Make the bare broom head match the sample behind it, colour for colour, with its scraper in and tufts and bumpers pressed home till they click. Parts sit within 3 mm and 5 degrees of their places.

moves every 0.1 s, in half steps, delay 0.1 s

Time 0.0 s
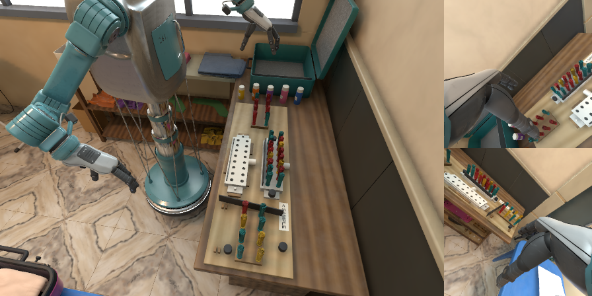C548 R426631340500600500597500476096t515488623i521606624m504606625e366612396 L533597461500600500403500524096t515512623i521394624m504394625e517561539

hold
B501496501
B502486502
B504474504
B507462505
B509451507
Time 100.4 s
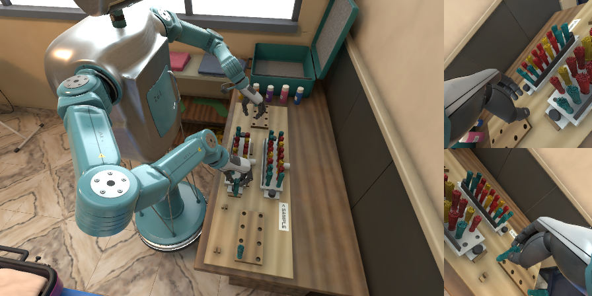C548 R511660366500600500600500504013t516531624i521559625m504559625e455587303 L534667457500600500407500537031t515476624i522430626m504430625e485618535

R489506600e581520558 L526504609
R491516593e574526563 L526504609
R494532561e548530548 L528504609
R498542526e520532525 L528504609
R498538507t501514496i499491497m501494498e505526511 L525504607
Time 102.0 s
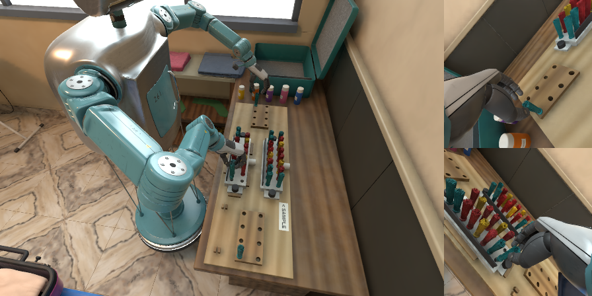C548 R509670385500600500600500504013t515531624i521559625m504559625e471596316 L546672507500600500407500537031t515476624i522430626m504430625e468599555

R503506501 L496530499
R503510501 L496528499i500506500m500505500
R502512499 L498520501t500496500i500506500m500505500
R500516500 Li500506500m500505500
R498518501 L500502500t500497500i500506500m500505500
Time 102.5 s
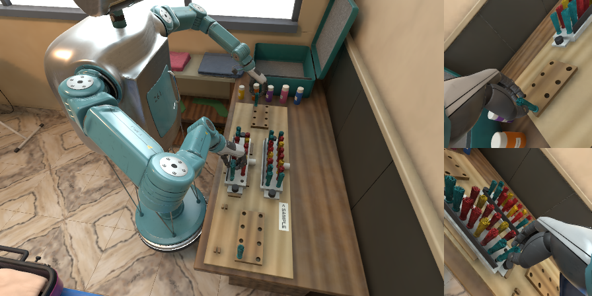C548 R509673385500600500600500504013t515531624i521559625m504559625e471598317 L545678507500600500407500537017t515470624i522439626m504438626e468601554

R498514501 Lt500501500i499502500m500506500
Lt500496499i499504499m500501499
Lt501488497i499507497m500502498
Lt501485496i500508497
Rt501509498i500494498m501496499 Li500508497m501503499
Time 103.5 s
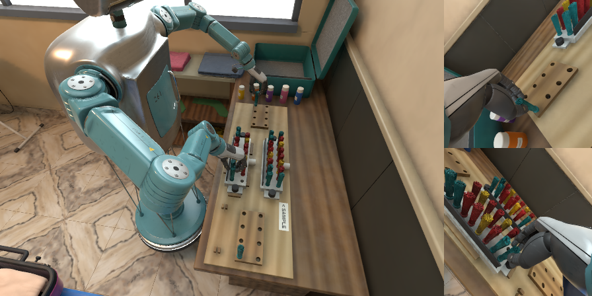C548 R509676386500600500600500504017t515529624i522561625m504561626e471600318 L545673506500600500407500537013t515469624i521441626m504440625e468599555

R502484499t500494500i500507500m500507500 L491432465500502500500
R503466497t500494500i500509500m500508500 L486452435i499511496
R503454489t500497500e494468487 L479480412t502484495
R501462458e472462465 L476492403m500506498
R502480420e443466445 L476494403t502483495i499511496
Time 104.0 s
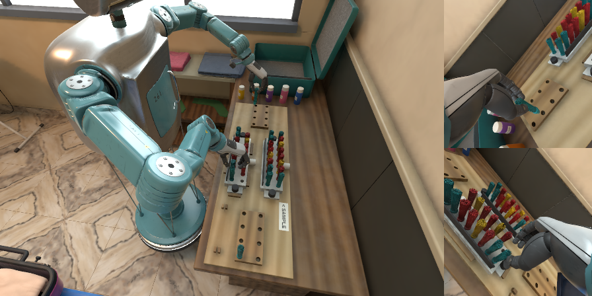C548 R510668381500600500600500504032t515523624i522570625m504570626e468594313 L541663489500600500407500537012t515468624i521443625m504440625e472601553

R503494401e423476436 L475494401t502482494m500507497
R503502396e419480443 L475492401e548542453
R503504396e420482452 L476492403t501485495i499510496m500506497e550542447
R505502396e420484460 L476492403t501483494i499511495m501507497e550544438
R503504396e425488469 L475494401e549544430
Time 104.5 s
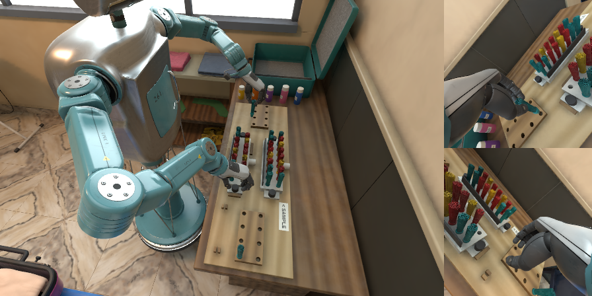C548 R511667354500600500600500504032t515523624i522570625m504570626e447588299 L534661462500600500407500537012t515468624i521443625m504440625e484613540

R503504396e432488475 L475496401e548542424
R503504396 L476506403500500500500t501488497i500507498m500505498e543542417
R503502396 L478516410t501487496
R503502396 L486532442t502485496i500509498m500506498
R504504400 L492544475t501487496i499508497m500505498
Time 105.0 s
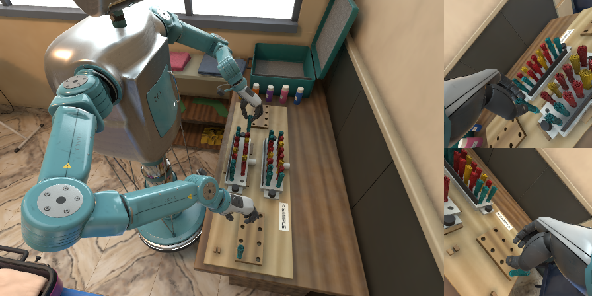C548 R512668325500600500600500504032t515523624i522570625m504570626e431586294 L529664439500600500407500537012t515468624i521443625m504440625e493624520

R503510424e476510497 L498536494t501488497
R503516449e485516498 L500524500i499507497
R500520473e500508500 L500514500
R501516489e504504501
R501508497 L500502500
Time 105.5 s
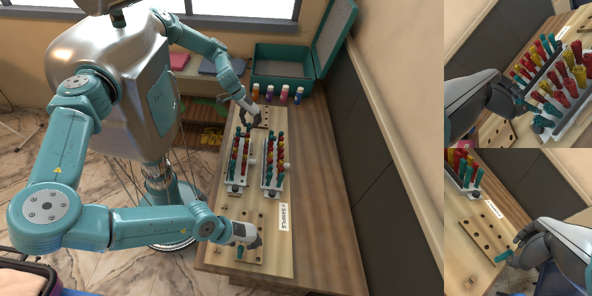C548 R512672313500600500600500504032t515523624i522570625m504570626e428588293 L528670438500600500407500537013t515469624i521442625m504440625e492627519

R500504500
hold
hold
hold
R498516501t500505500i500495500m500494500 L500504500
R498530501 L500508500
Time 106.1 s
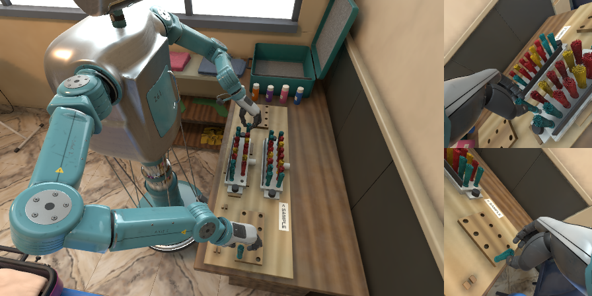C548 R512673313500600500600500504031t515524624i522570625m504570626e429588294 L528670438500600500407500537013t515469624i521442625m504440625e492627519

R499528498t500505500i500495500m500494500 L499510498
R501518497t500504500i500494500m500494500 L499512498
R500510500t500504500i500495500m500494500 L498516501
Ri500494500m500494500 L498518501
R500500500499500498500t500499500i500494500m500499499 L500512500
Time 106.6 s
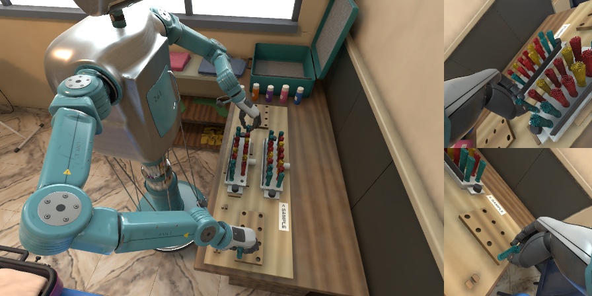C548 R512678313500600500600500504016t515530624i522561626m504560626e430590294 L528674438500600500407500537013t515469624i521442625m504440625e491628519

R500500500t500504499i499497499m500498499
Rt501512496i499495497m501496498
Rt501515496i499494497 L500500500
L500502500t501491497i500505498m501504498
Ri500492498m500495498 L500506500t500497499i500502499m500501499
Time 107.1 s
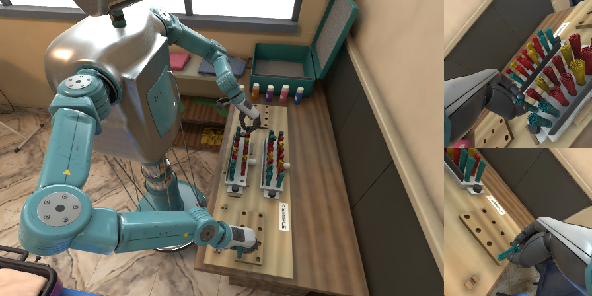C548 R512678313500600500600500504013t516531624i521560625m504559625e430590294 L528675437500600500407500537013t515469624i521442625m504440625e490629519

R500496500 L500508500t500501500i500499500m500499500
R500476500 L500506500t500501500i500499500m500499500
R501452502 L502502499t500502500i500498500m500498500
R501434516 L502494499t500502500i500498500m500498500
R503432537 L502484499t500505500i500493500m500494500
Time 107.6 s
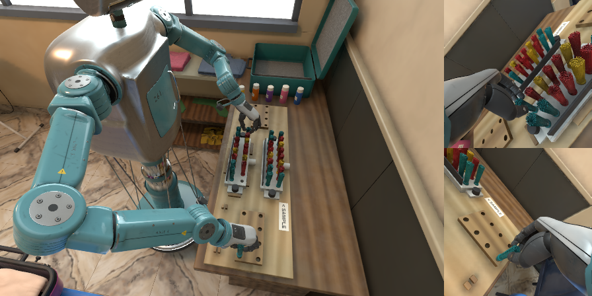C548 R512671313501600500600499504013t516531624i522560626m504559625e427588293 L528676437500600500407500537017t515471624i521440625m504437625e490629519

R508454565 L502472499t500506500i500491500m500493500
R511480589e537494505 L502462506t501504500i500492500
R510492600i499492497e551498509 L500462527
R511492601t501515495i499491496e559502513 L499466551
R509494602t501517495i499490496m500494497e567506519 L498478568
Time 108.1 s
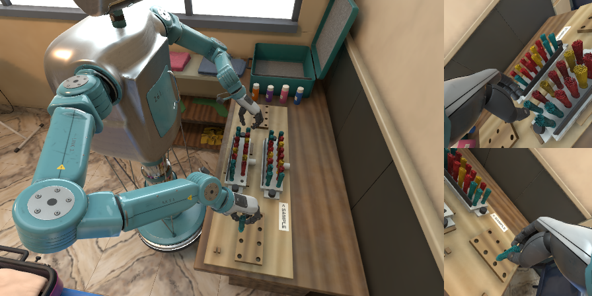C548 R514662334500600500600500504013t516531624i522559625m504559625e436587295 L529667441500600500407500537031t515476624i521430625m504430625e490624524

R509494602t501517494i499489496m500493497e570504522 L500490573
R511494601e577506531 L498500561
R511492601e578508536 L499504542
R510494600e578510543 L500506525
R510496600e578510549 L500508513
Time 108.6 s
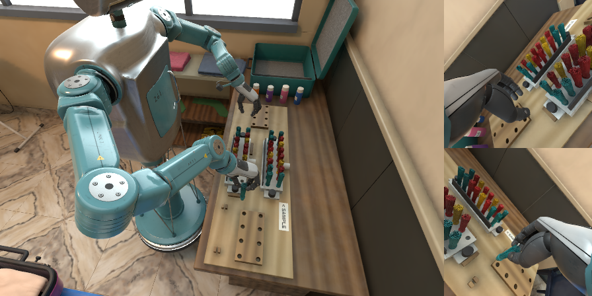C548 R517661362500600500600500504012t516532624i522560625m503559625e456588304 L528666457500600500407500537031t515477624i521430625m504430625e484618537

R510504598e576514556
R508516592e572520563 L501504502
R505532561
R502542527
R500536506t500514496i499490497m501494498
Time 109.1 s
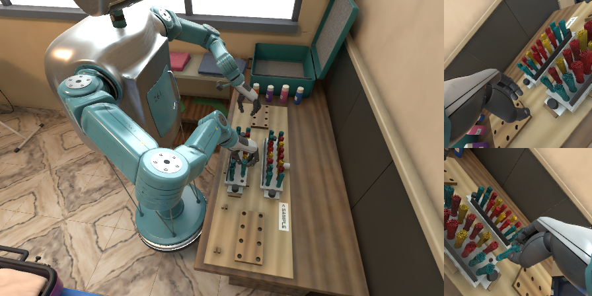C548 R519665383500600500600500504012t516532624i522560625m503559625e471594317 L528667458500600500407500537031t515477624i521430625m504430625e483618537

R500524500t500511497i499492497m501495498
R500514500
hold
R500502500
hold
